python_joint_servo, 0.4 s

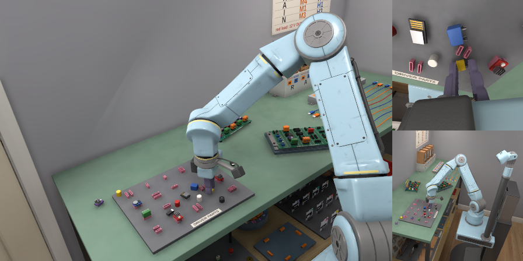R joints 35 37 63 123 -60 57 6, 455 85 27, 0 1 -100, 58 -82 -1, 17. Torso joints 436. Base. Camera -110 469 577, 75 -47 -47, -57 -82 -8
arm.servo_j([0.611, 0.640, 1.105, 2.145, -1.046, 0.987, 0.104])
arm.gripper.move(0.017)
torso.move(0.436)
base.move(0.000, 0.000, 0.000)

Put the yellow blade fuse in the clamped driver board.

arm.servo_j([0.739, 0.572, 1.117, 2.088, -0.948, 1.049, 0.159])
arm.gripper.move(0.000)
torso.move(0.437)
